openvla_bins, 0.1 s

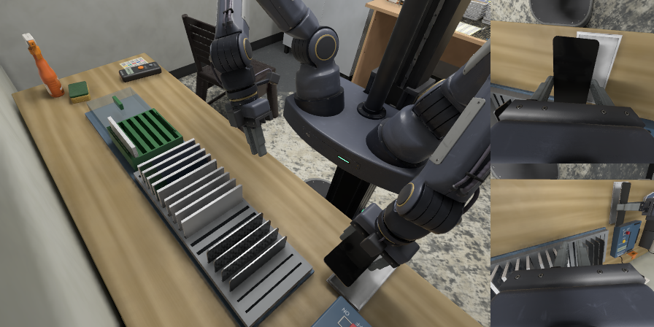R 31 -33 690, 27 87 42, 58 20 -79, 16. L 250 189 635, -16 55 82, 62 70 -35, 72. Base. Camera 1449, 2 -68 -73

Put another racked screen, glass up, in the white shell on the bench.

110 124 134 135 124 133 36 132 135 128 118 133 124 154 128 128 128
